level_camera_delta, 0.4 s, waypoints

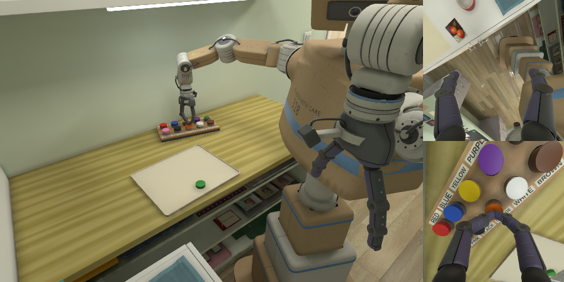R -136 598 1168, -1 100 -1, 86 0 -51, 0, tips 0 -4 146, 0 6 146. L 193 291 291, 0 100 0, -17 0 98, 126, tips 0 75 146, 0 -74 147. Base. Camera 661, -2 52 85, 100 3 0

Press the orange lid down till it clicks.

R501514499501500499500t500528480i500460469 L502500499500500500500 B500500500
